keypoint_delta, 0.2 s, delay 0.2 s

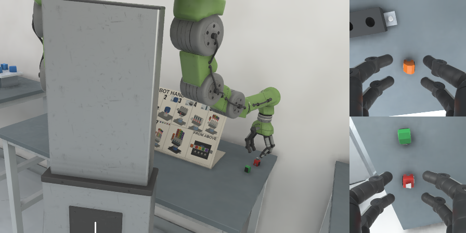R 427 606 1252, 0 100 -1, -72 1 69, 42, tips 19 -29 146, 18 29 147, -18 28 147, -18 -29 146. L -408 606 1393, 0 100 0, 78 0 -63, 42, tips 18 29 146, 18 -29 146, -18 -29 146, -18 28 146. Base. Camera 1442, 3 35 94, 100 -9 0

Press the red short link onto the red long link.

R497516494497499504503499498t500500500i500500500m500500500r500500500 L498498496505500498498500503t500501500i500500500m500500500r500500500 B500500500
